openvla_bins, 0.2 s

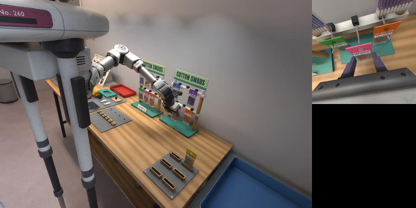R 123 62 1004, 33 59 74, 69 39 -62, 47. Base. Camera 1404, 10 -89 -45

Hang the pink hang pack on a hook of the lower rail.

134 127 133 128 128 128 106 128 128 128
